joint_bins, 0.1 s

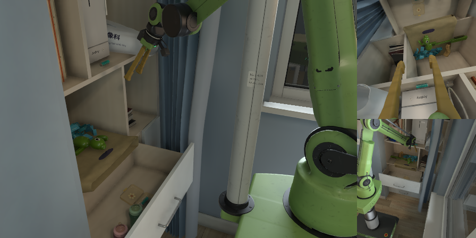R joints -63 20 125 14 63 -30, 352 707 573, 1 51 -86, -100 2 0, 70. Torso joints 332. Camera -593 135 950, 82 33 -47, 38 -92 1

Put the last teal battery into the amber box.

127 128 119 129 127 128 187 128
